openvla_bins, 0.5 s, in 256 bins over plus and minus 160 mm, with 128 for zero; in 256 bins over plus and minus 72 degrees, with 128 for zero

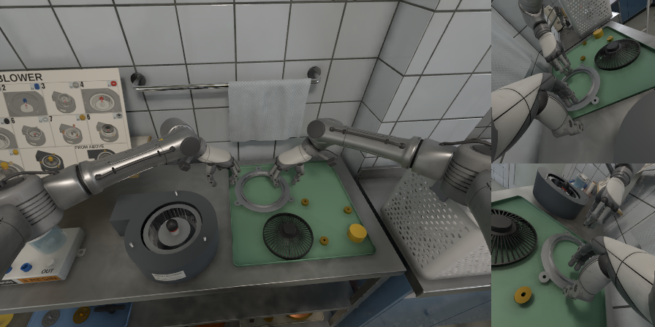R 141 66 816, -1 73 69, -100 1 -2, 42, tips 14 22 134, 25 80 136, 7 80 135, -11 43 71. L -76 61 771, 0 73 68, -96 18 -20, 41, tips 14 -22 135, 25 -79 135, 6 -79 135, -11 -43 71. Base. Camera 662, 0 -72 -69

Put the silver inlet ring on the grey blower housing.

133 127 130 128 126 126 102 128 128 128 128 128 128 128 128 128 128 128 128 168 134 157 128 143 142 101 128 128 128 128 128 128 128 128 128 128 128 128 128 128 128
